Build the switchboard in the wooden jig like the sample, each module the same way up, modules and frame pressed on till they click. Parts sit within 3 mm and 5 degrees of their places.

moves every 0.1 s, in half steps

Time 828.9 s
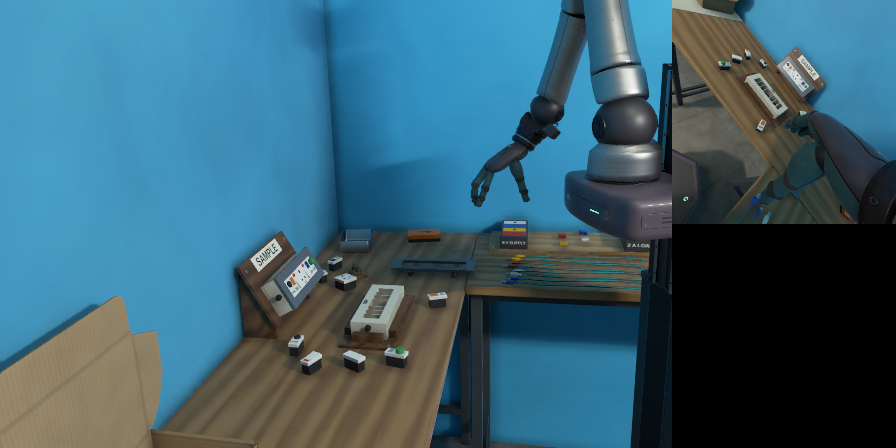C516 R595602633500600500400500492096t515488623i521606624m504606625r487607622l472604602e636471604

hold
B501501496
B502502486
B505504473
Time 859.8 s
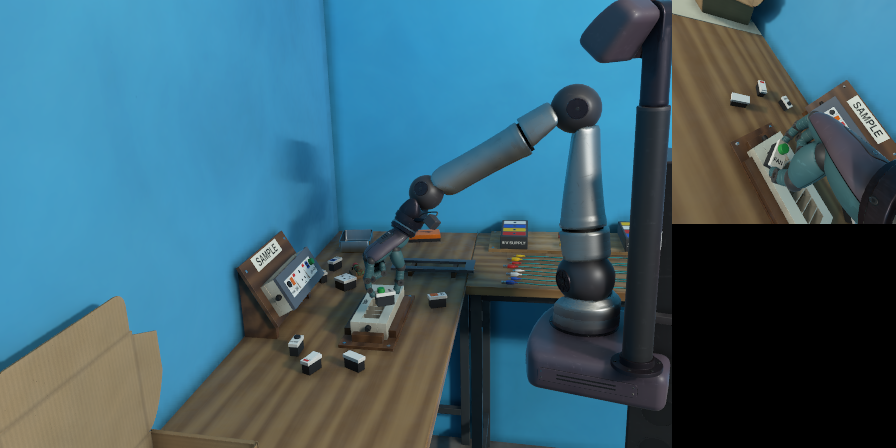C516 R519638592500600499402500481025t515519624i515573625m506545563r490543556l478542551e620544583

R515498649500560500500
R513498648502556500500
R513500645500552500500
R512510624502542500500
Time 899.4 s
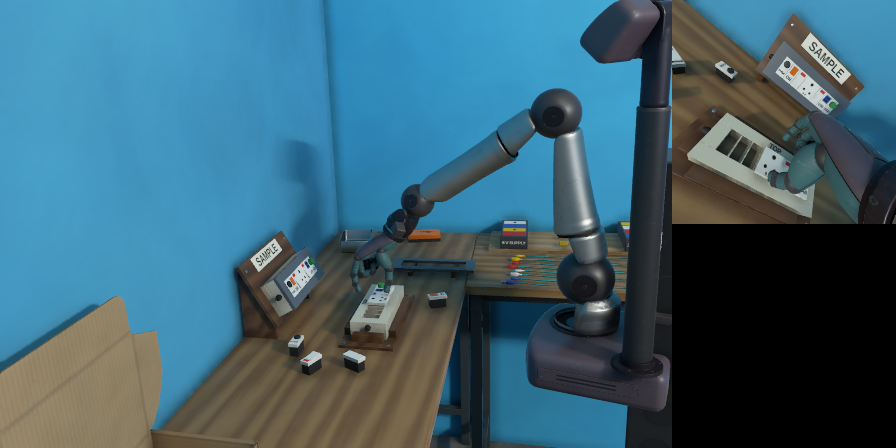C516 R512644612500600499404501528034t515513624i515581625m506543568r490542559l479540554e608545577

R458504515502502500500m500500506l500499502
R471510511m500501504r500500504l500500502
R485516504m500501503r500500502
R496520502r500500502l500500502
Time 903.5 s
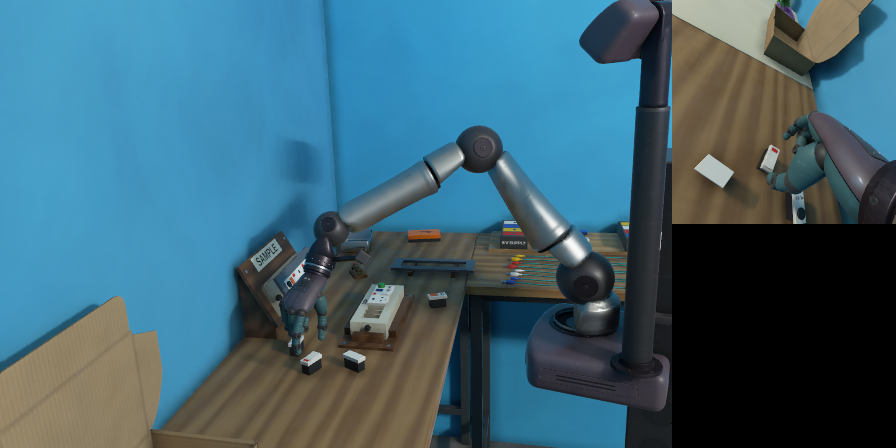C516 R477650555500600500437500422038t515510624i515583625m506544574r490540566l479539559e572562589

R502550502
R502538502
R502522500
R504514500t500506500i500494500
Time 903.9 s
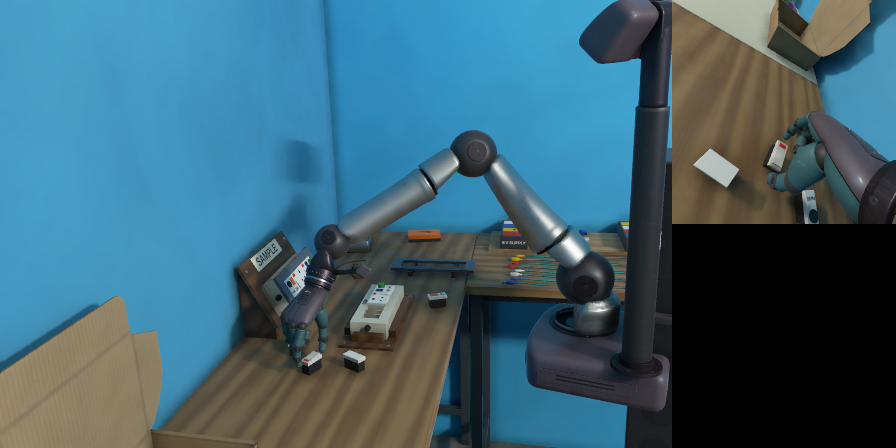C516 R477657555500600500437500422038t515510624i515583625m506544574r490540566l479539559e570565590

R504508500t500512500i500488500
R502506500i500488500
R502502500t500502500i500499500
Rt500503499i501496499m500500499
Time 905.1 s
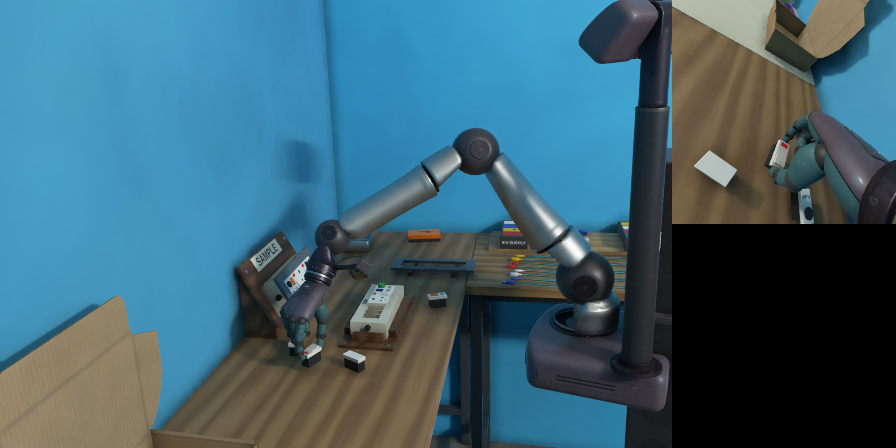C516 R478652555500600500436500424025t515518624i516573625m506544567r490540560l479540554e571563590

R527396529500538500500m500500497r500501497l500501498
R548412558498552500500
R565444582498562500500
R575472597498568500500m500501498r499501499l500501498
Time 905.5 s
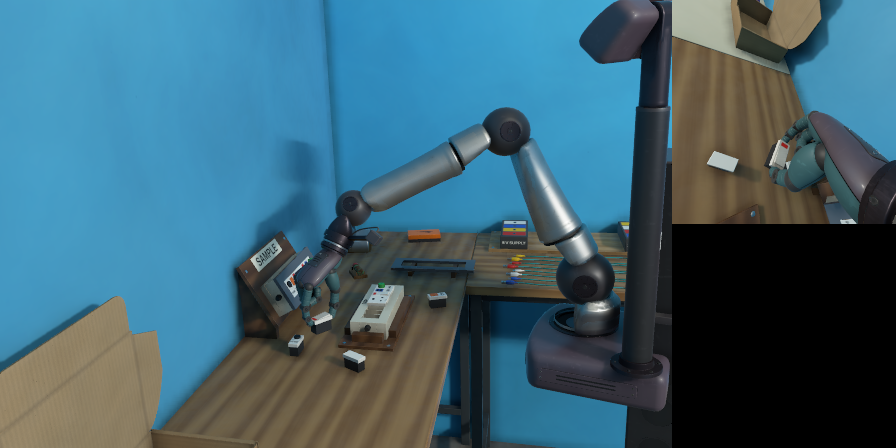C516 R485639565500600499416499446025t515518624i516573625m506544565r490541557l479541552e585553585

R577488600500572498500
R579496602500572498500
R579498600500572498500t502513498r500501499
R581498602500570500500
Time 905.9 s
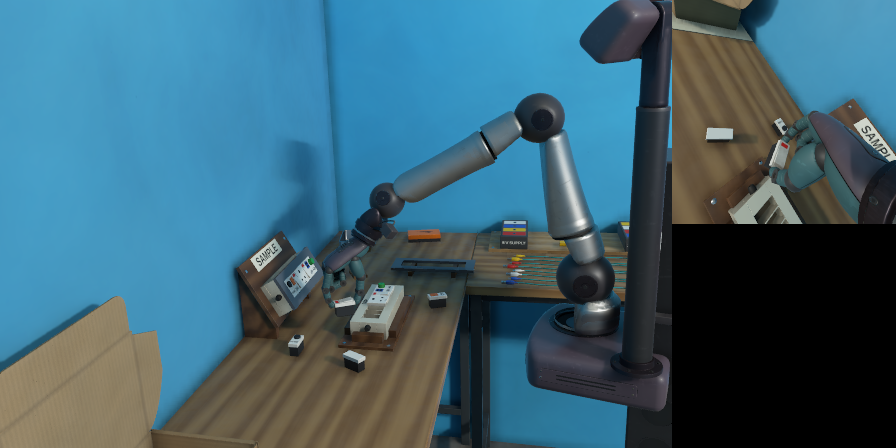C516 R498638581500600499401500484025t515518624i516573625m506545563r490542556l478542551e600547580

R581498604500568500500
R583500604500564500500
R575506595500556500500
R562516576500544498500
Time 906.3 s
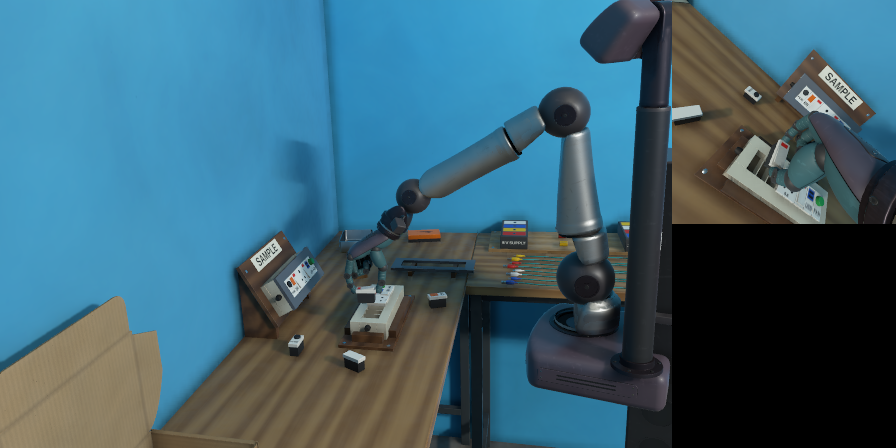C516 R510639598500600498402500520025t516519624i515573625m506545563r490542556l478542551e611544575

R542526551502530498500
R523530529
R511524513
hold
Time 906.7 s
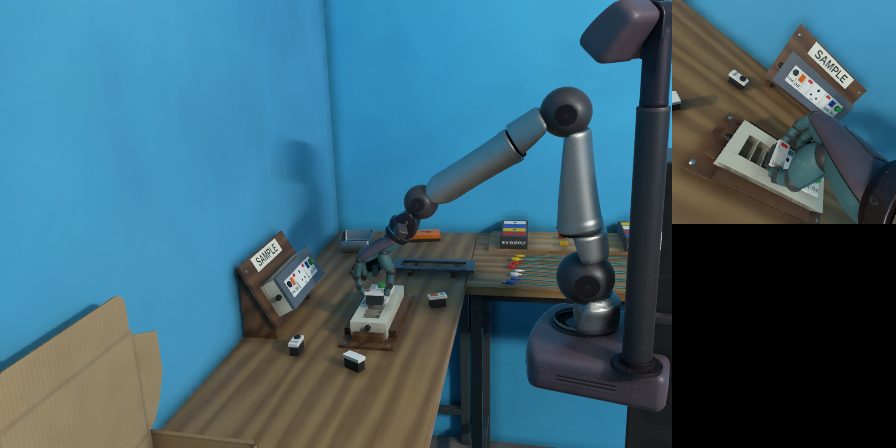C516 R514643603500600499404501530025t516519624i515573625m506545563r490542556l478542551e612544574

hold
hold
R502500500
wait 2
R500502500500498500500
R500504500500496500500
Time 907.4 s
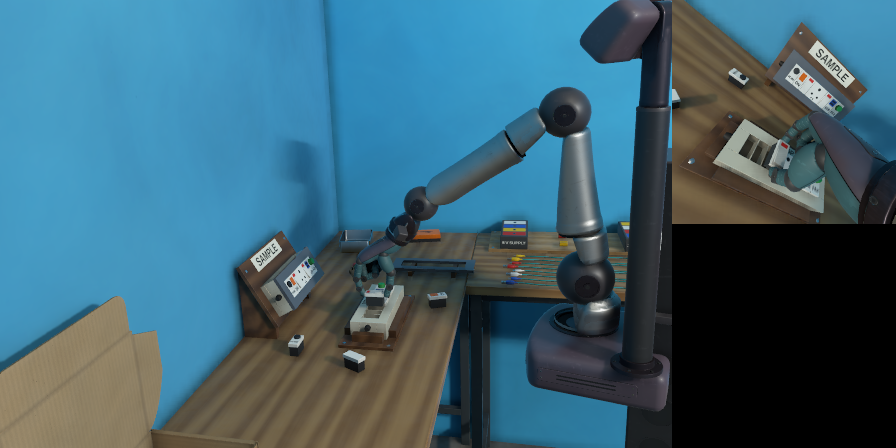C516 R514644603500600499404501529025t516519624i515573625m506545563r490542556l478542551e611544575

R500508500
R502510502
R502512502
R502512500
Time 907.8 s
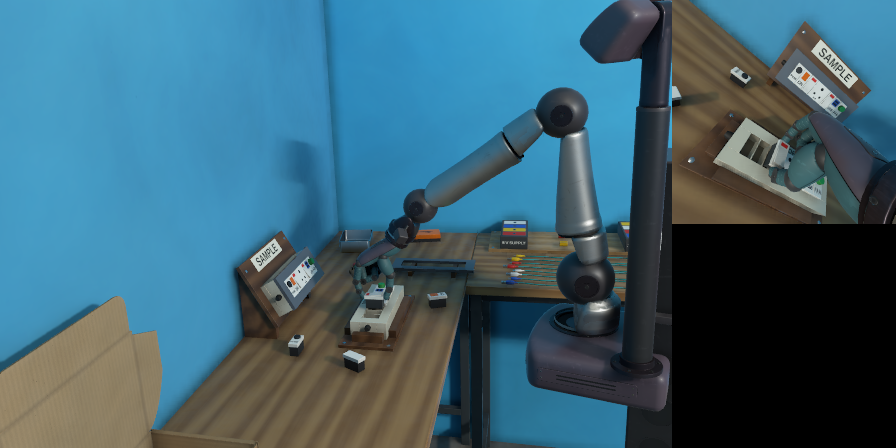C516 R514646603501600499404501528025t516519624i515573625m506545563r490542556l478542551e610544575

R502514500
R502514500
R502514500
R502514500
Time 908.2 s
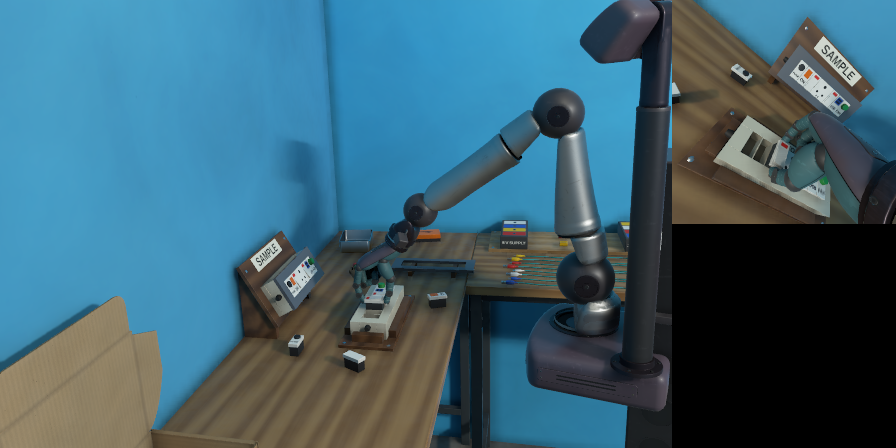C516 R514648603500600499404501528025t516518624i516573625m506545563r490542556l478542551e609545576

R502514500
R502516500
hold
hold
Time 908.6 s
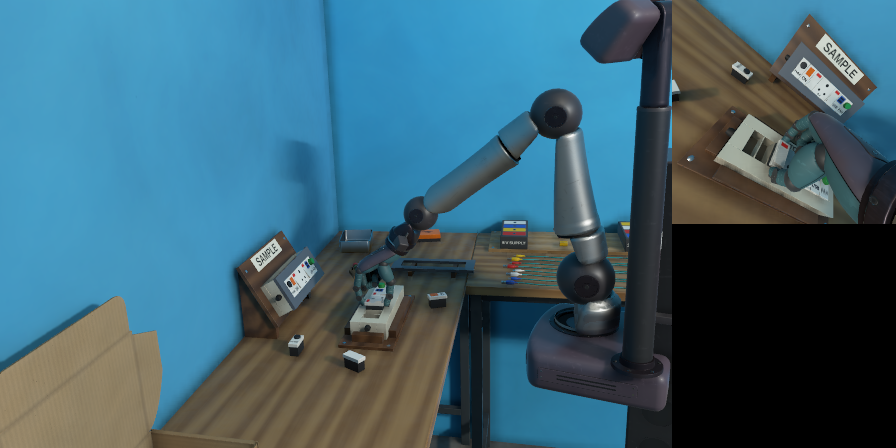C516 R514650603500600499404501528025t516518624i515573625m506545563r490542556l478542551e607545576

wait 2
Rt500506499i500494499
R502498500t500499500i500499500
R502492500t500498500i500502500
R502480500t500499500i500501500
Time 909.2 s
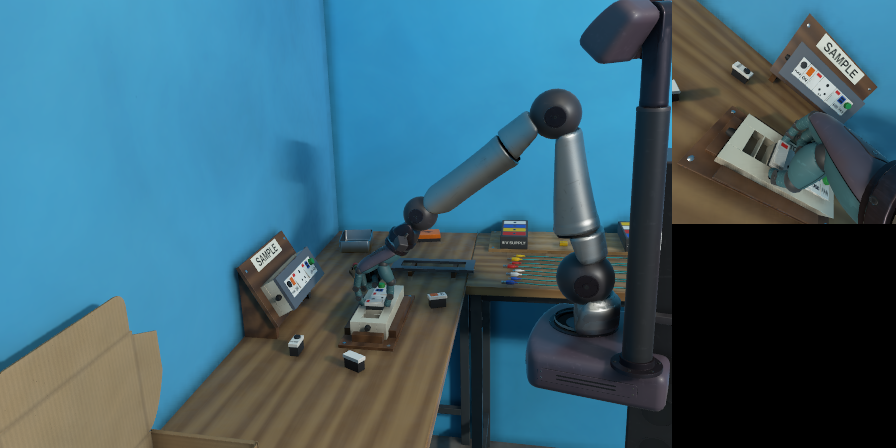C516 R514650603501600499404501528028t516516624i515575625m506545563r490542556l478542551e608545576

R500466500t500498500i500503500
R496458502t500495500i500505500m500500501r500500501l500500501
R481466506t500496500i500506500m500499505r500500503l500499504
R464480512m500500506r500499503l501497504
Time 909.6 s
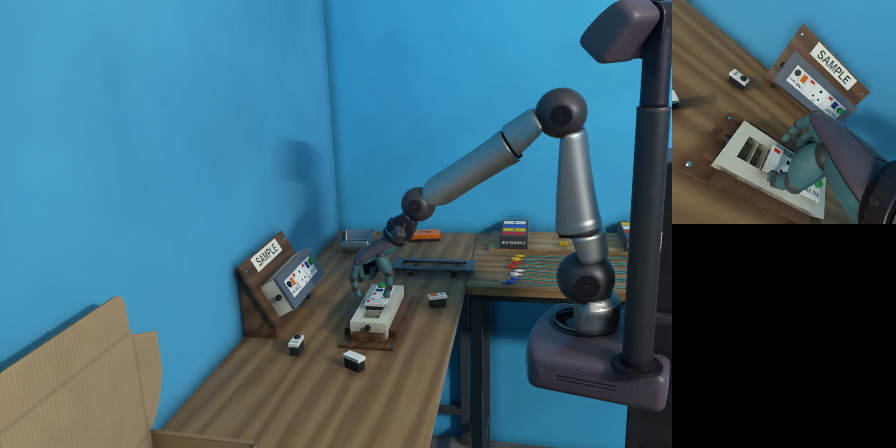C516 R512644603500600499404501528034t516512624i515580625m506544566r490542558l478541553e610544575

R456494515m500500506r500498507l500499504
R458504515500500502500m500500506
R473512509m500499505r500500504l500500502
R487520505r500500502
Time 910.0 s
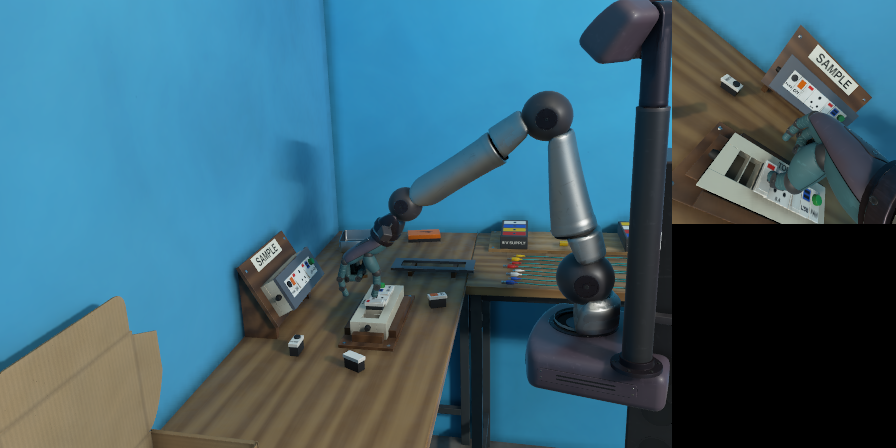C516 R505645606500600499404500528035t516512624i515581625m506544573r490541564l478540556e604546577

R496524502r500500502l500500502
R500528500l500500502
R502536500t499501500
R504546500l501500501
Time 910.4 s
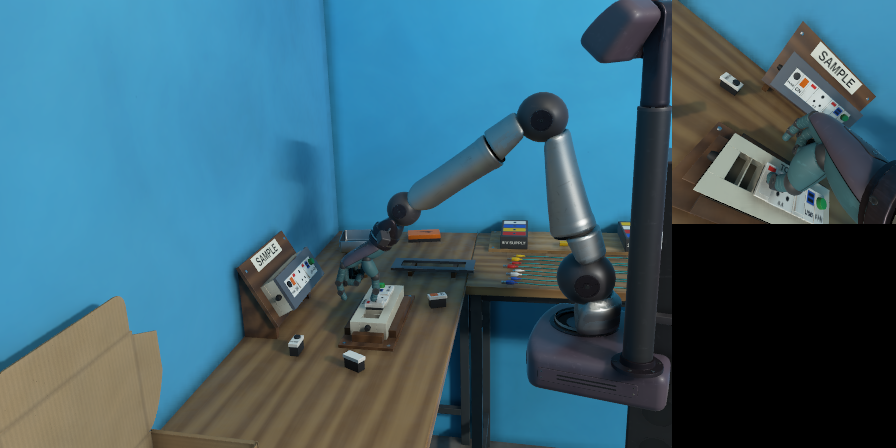C516 R505648606500600499404500528037t516510624i515581625m506543574r490540566l478540558e601546578

R504546498t499503501l501500501
Rt499503501
R506532499t499504501
R506532499t499505501
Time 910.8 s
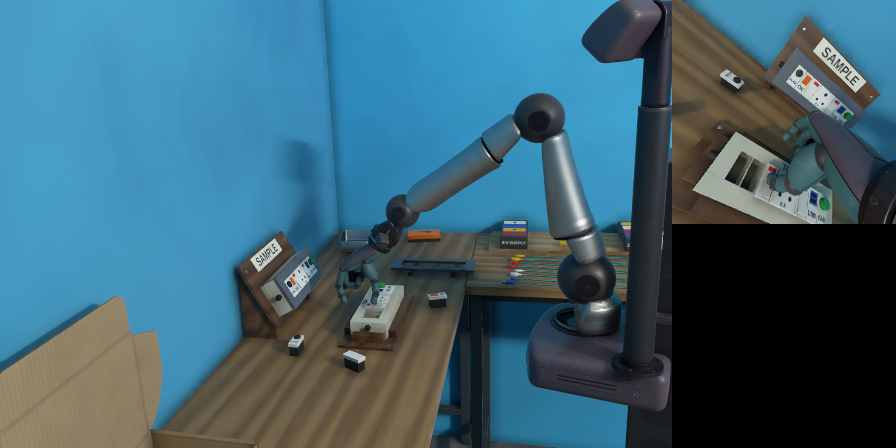C516 R504649606501600499404501528037t515510624i515581625m506543574r490540566l479540559e600547579

hold
Rt499506501
R510516499
R518488504504498504500t498506501
R545468515504492504500t498503501i500502500e554486490
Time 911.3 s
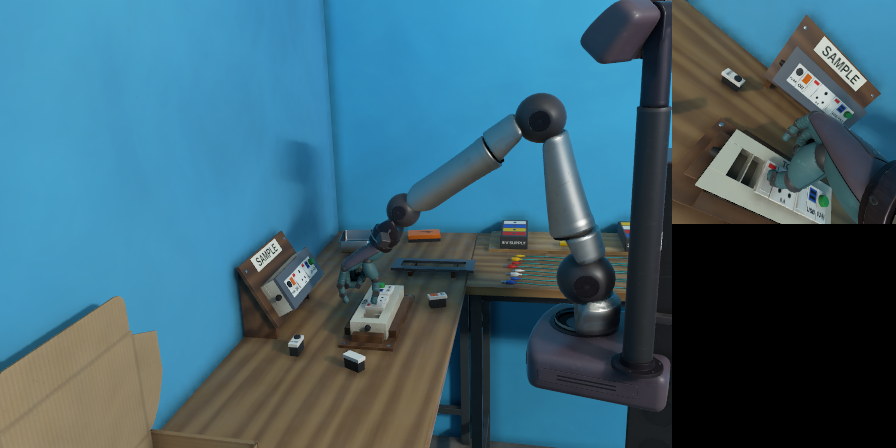C516 R506648606502600499404502527032t515515625i515581625m506543574r490540566l479540559e601547579

R584460536504482504500
R623462553502474504500t500496500
R644478561500466502500t501496499
R650490562500462502500
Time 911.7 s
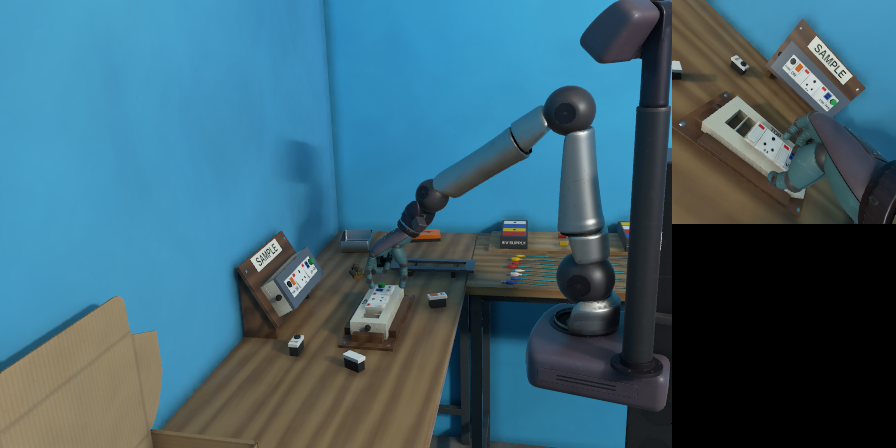C516 R525643615501600500401501514036t515512625i515583625m506543574r490540566l479540559e615544577

R652496562500458502500
R644502559500460502500
R630512555500466502500
R600522542500474502500
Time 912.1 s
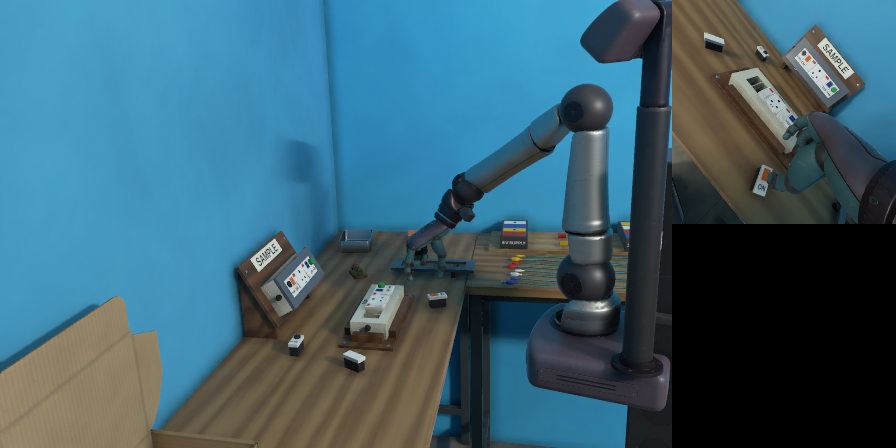C516 R548644624500600500400500493037t515511624i515583625m506543574r490540566l479540559e621543574

R563532526500484500500
R531530512
hold
R504508502
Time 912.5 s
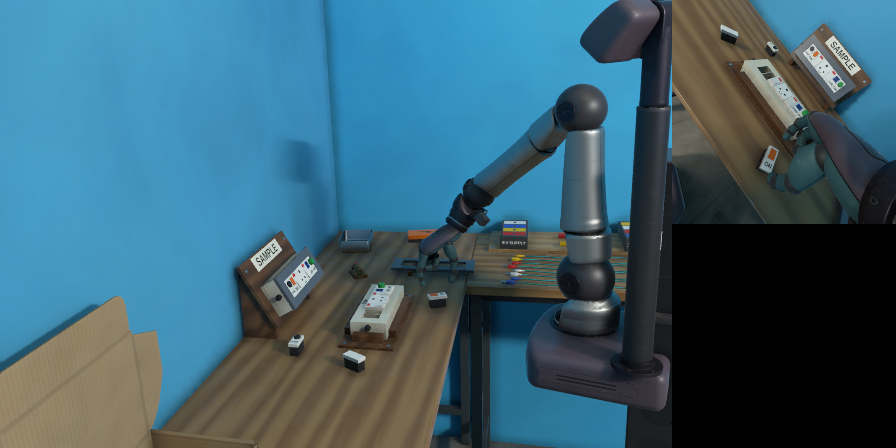C516 R554648627500600500401500488037t515511624i515583625m506543574r490540566l479540559e620543576

hold
hold
R502500500
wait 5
R500526498
R500548500
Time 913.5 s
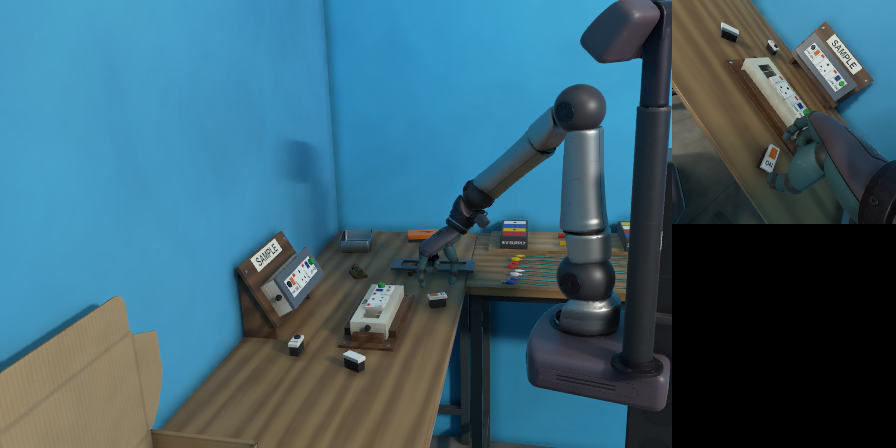C516 R554651627500600500401500488037t515511624i515583625m506543574r490540566l479540559e620543577

R500552500
R502538500
R502522498
R502514498t500507500i500494500
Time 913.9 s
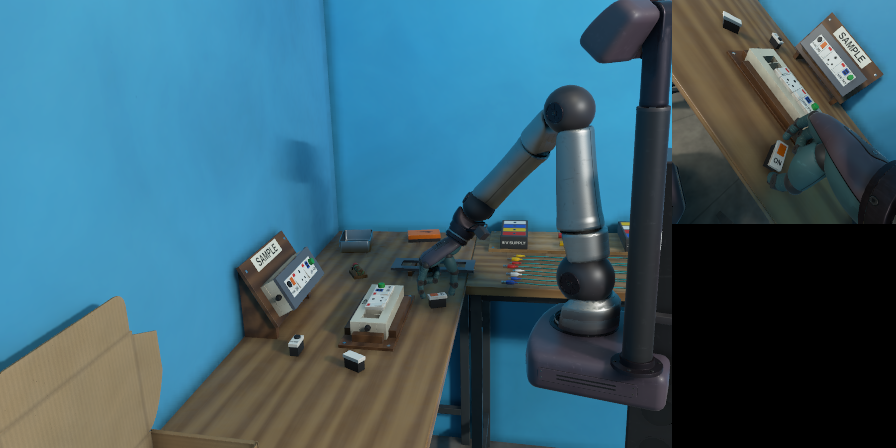C516 R554657627500600500401500488037t515511624i515583625m506543574r490540566l479540559e616544582

R502510500t500513500i500488500
Ri500488500
Rt500502500i500498500
Rt501505499i501494499m500500498r500500498l500500499
Rt501511498i501489498m500500497r500500497l500500497
Ri501488498m500500497
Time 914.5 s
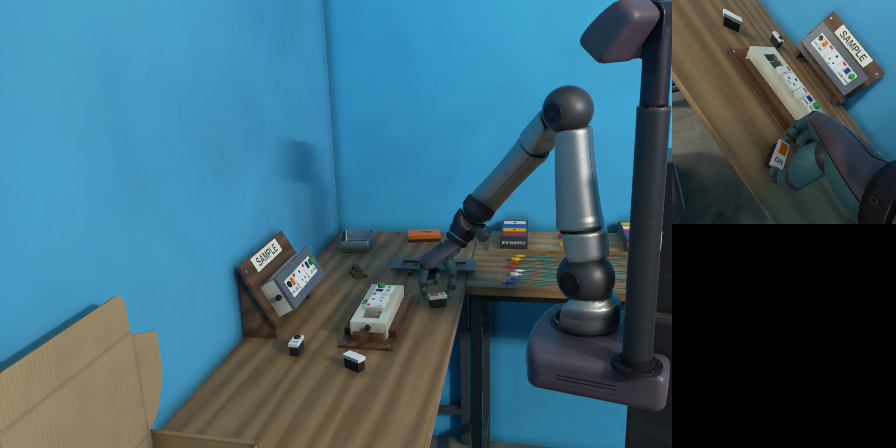C516 R554658627500600500401500488025t515519624i515575625m506543572r490540564l479540558e616544583

Rt501513498i501487498m500500497r500500497
Rm500500497r500500497l501501498
R500488498m500500497l501501498
R500466498m500500497r500500497l501501498
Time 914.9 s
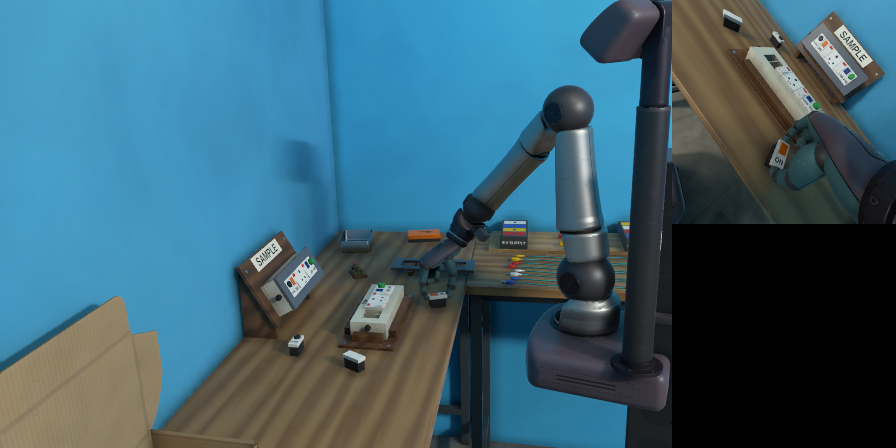C516 R554657627500600500401500488024t515519624i515574625m506543568r490540561l479541555e616544582

R495432495500504500500m500500497l500500498
R483396488500510500500m500500497r500501497l500500498
R457392469500520500500
R422418443500528500500m500501498r500501498l500501498
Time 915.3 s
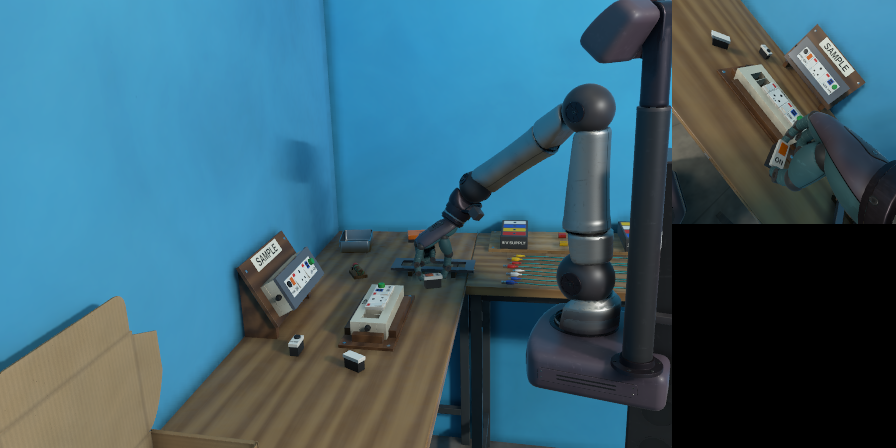C516 R549642624500600500400500495024t515519624i515574625m507543565r490541558l479541552e622543573

R392452421500534500500
R375478411500536500500
R372490409500536502500t500513498m500501499r499501499
R375496411498534502500
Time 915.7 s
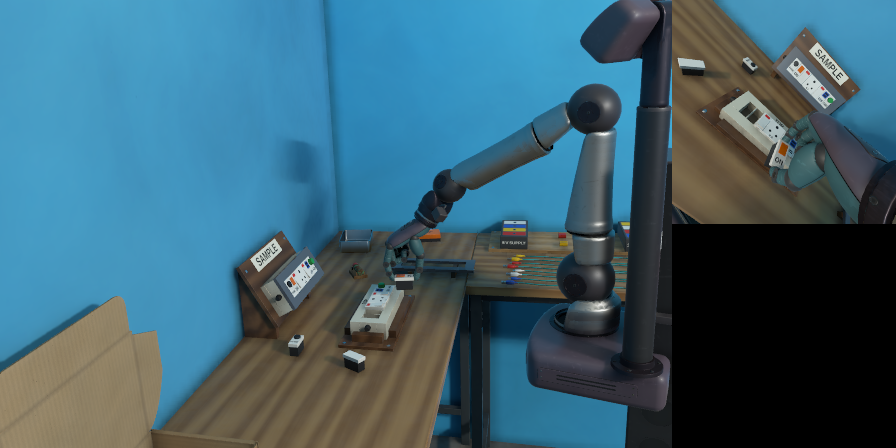C516 R530638610501600500401501514025t515519624i515574625m506545563r490542556l478542551e624543570

R385500416498530504500
R403510430498524504500
R428520447500518504500
R457528469
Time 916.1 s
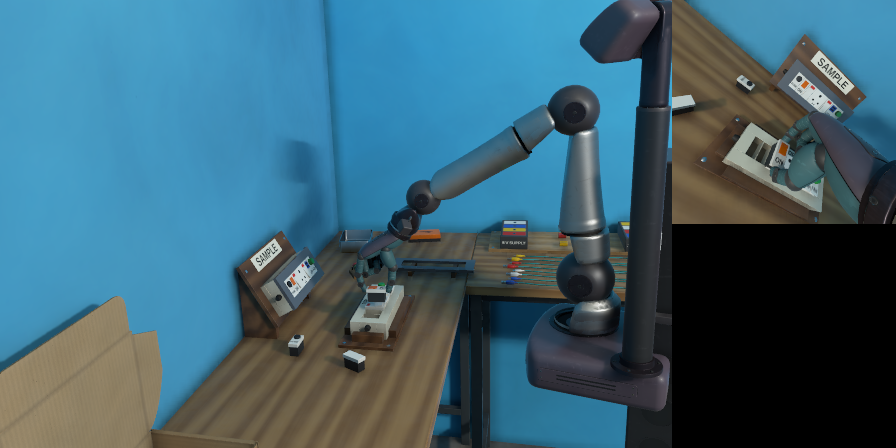C516 R514640598500600499404501527025t514520624i515574625m506545563r490542556l478542551e616544576

R482528484
hold
hold
hold
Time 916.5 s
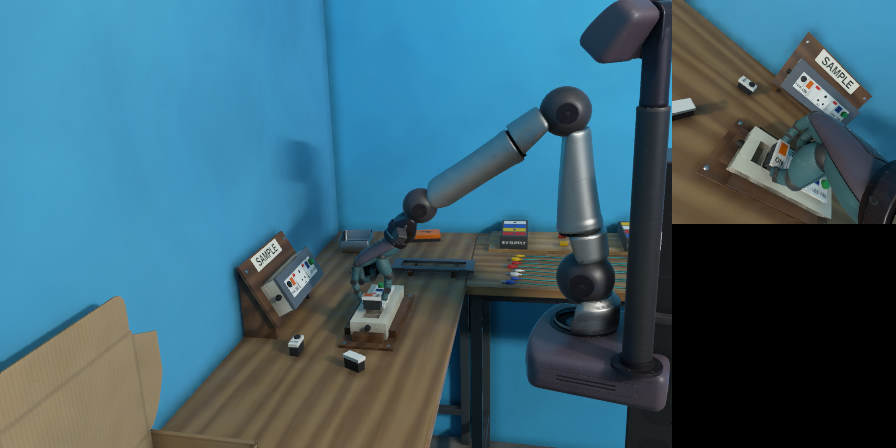C516 R512643597500600499404500528025t514520624i515574625m506545563r490542556l478542551e613544577

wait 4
R502498502
hold
hold
hold
R504500502
R504502502
R504506502
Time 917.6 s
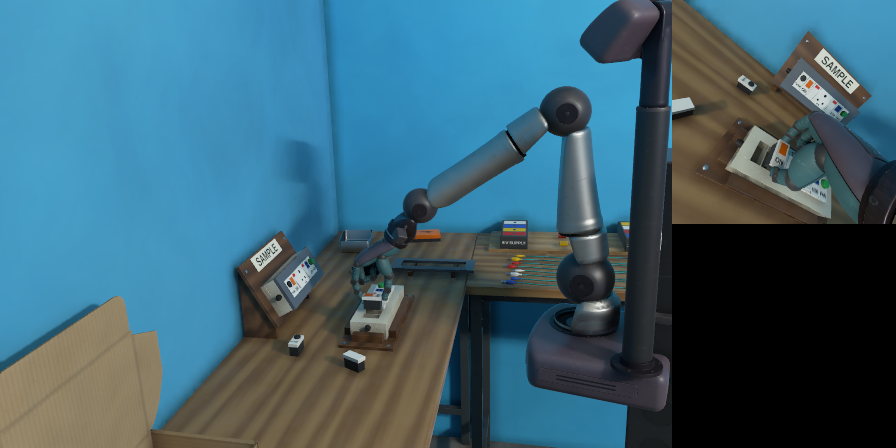C516 R513644598500600499404500528025t514520624i515574625m506545563r490542556l478542551e613544577

R502510500
R502512500500502500500
R502512500
R502512500
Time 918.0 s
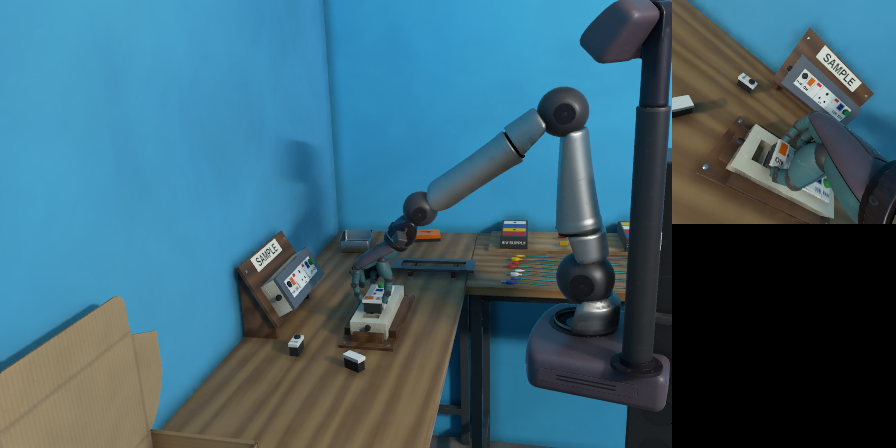C516 R513646598500600499404500529025t514520624i515574625m506545563r490542556l478542551e611544577

R502512500
R502514500
R502514500
R502514500
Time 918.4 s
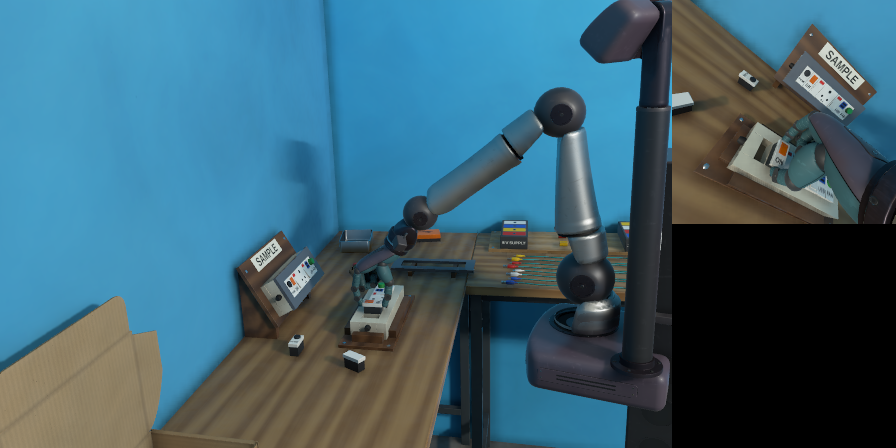C516 R512648598500600499404500529025t514520624i515574625m506545563r490542556l478542551e610544578

R502514500
R502516500
hold
hold
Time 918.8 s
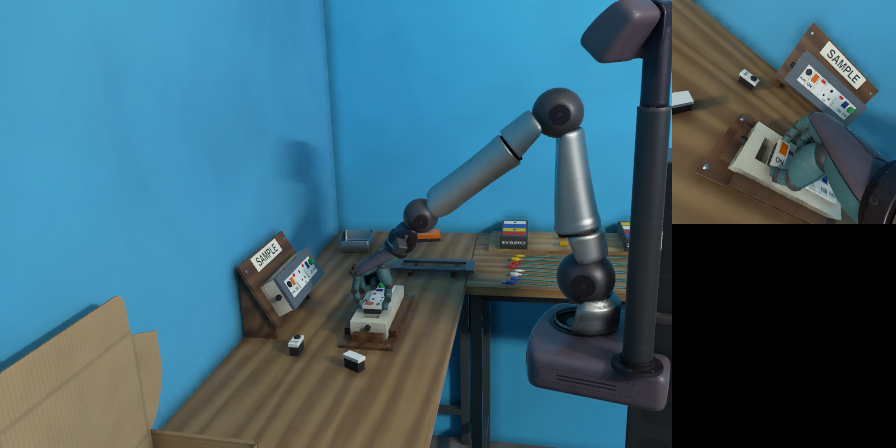C516 R512649598500600499404500529025t514520624i515574625m506545563r490542556l478542551e609545578

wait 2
R504502500t501509499i501491499
R504498500t500502500i500498500
R504490500t500498500i500501500
R502482500t500499500
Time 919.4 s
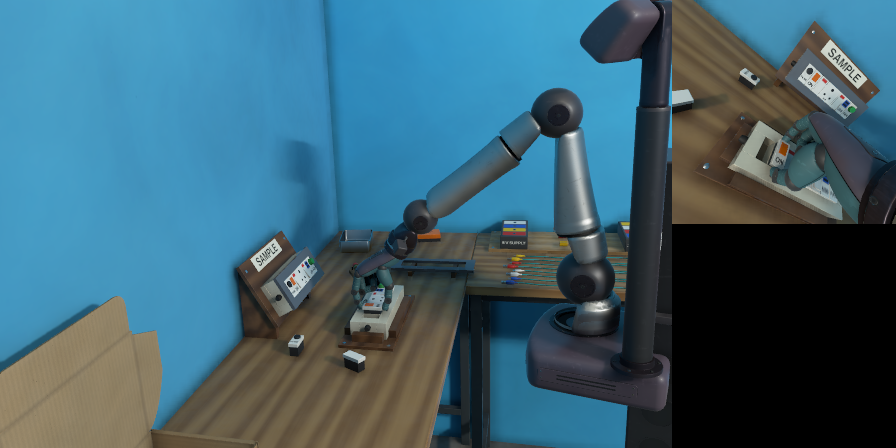C516 R512650598500600499404500529027t514519624i515576626m506545563r490542556l478542551e609545578

R500470502t500497500i500502500
R494462503500498500500t500496500i500504500
R479468508t500494500i500505500m500499505r500499504l500499501
R464482512m500500506l501498505
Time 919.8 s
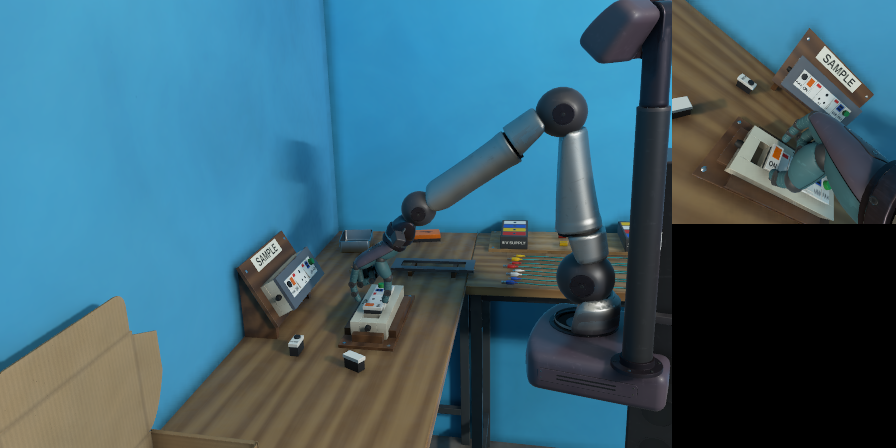C516 R511645598500600499404500529033t514514624i515579626m506545564r490542557l478541551e611544578

R454496515t501498500m500500506r500499507l500499504
R456504515502498500500m500500506l500499503
R471510511m500499505r500499504l500500502
R487516505r500500502
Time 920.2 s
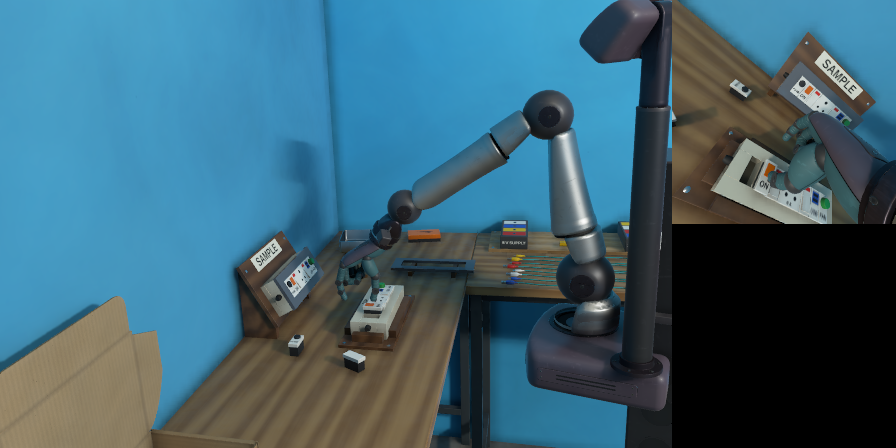C516 R504645600500600500404500528035t515512624i515581625m506544572r490540564l478540556e605546580

R498522502m500499502r500500502l500500502
R502526500
R504536500l500500502
R504546500r500500501
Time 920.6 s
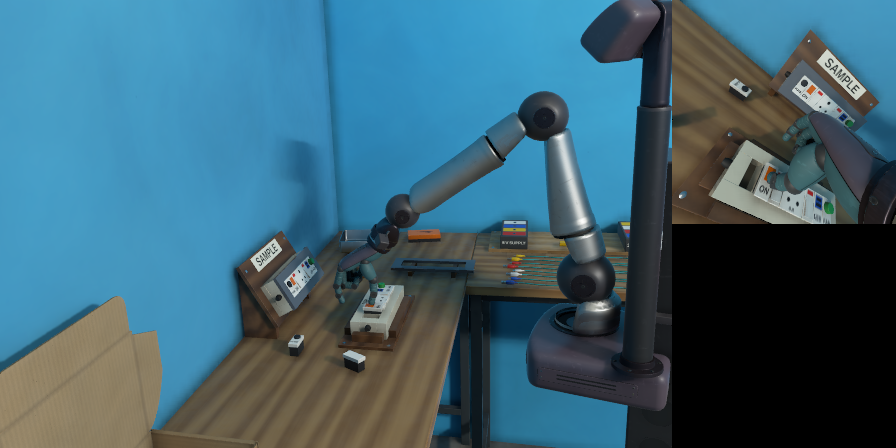C516 R503647600500600500404500528037t515510624i515581625m506543574r490540566l478540558e602546581

R504546500l501500501
Rt500502501
Rt501503501
Rt501504501l500499501
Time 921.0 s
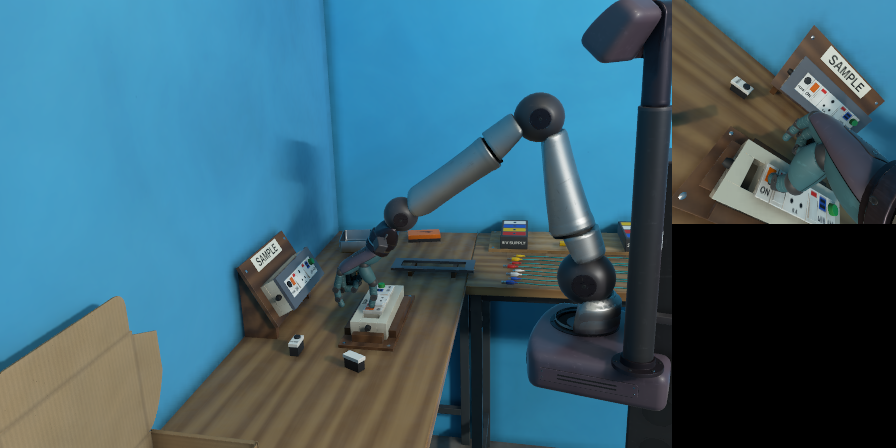C516 R503649600501600499404501527037t514510624i515581625m506543574r490540566l479540559e601547582

Rt502504501
hold
R504516500502504504500t503505501
R498488496502508504500
R485470486502520504500t503503501i500502500
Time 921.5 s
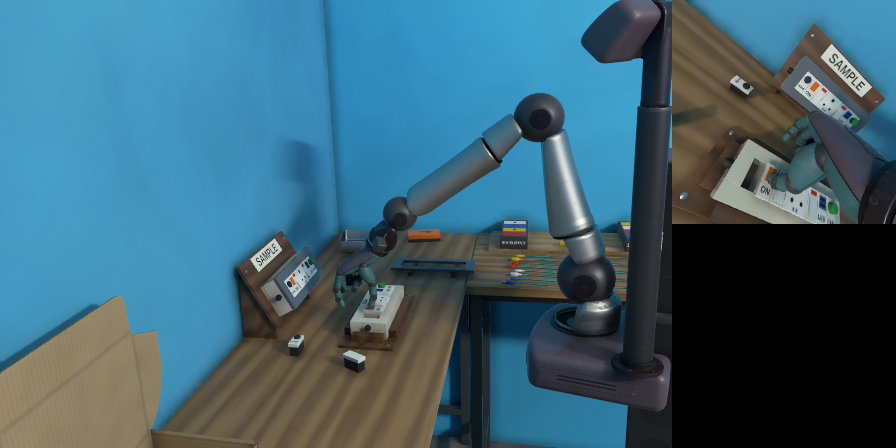C516 R503649600502600499404502529036t513511624i515581625m506543574r490540566l478539560e601547581

R467464476502536504500t504502501
R456464467502552504500t500498500
R446476463502566502500t499497499
R440484461502578502500
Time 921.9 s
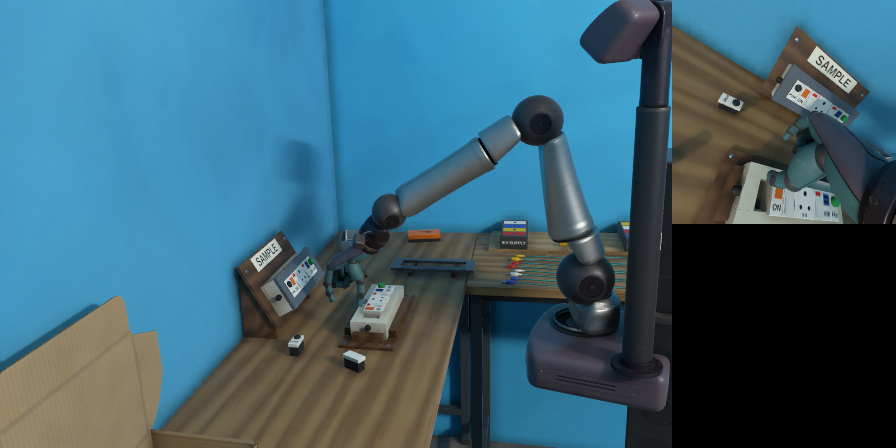C516 R496644595501600499415502552036t516512625i515583625m506543574r490540566l478539560e597547573

R436492458502586502500
R437494456502590502500
R439496457502592502500
R441498457502592500500
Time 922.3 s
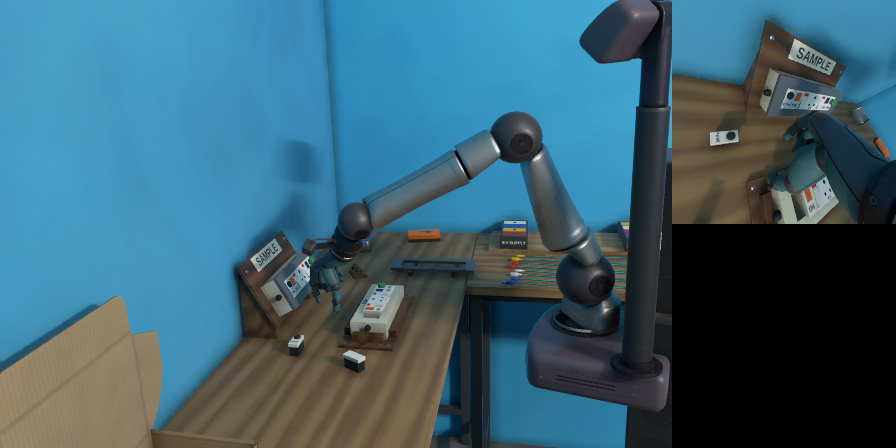C516 R485643589500600499450501587037t515511624i515583625m506543574r490540566l478539560e582554562

R439500455502592500500
R437502454502590500500
R439508455500584500500
R443518455500574500500
